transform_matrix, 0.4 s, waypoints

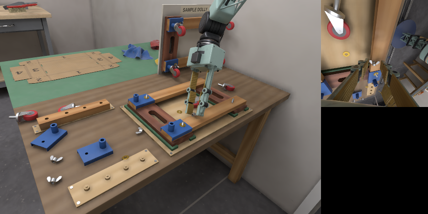R 767 -114 879, -35 46 -82, -92 0 39, 46. Base. Camera 357 417 1297, 64 -55 -54, -62 -79 7
matrix: -0.181 -0.921 -0.345 0.767 -0.888 0.002 0.459 -0.114 -0.422 0.390 -0.819 0.879; gripper: 0.046
base: 0.000 0.000 0.000

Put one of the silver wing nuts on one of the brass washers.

matrix: -0.272 -0.925 -0.267 0.768 -0.707 0.004 0.707 -0.122 -0.653 0.381 -0.655 0.878
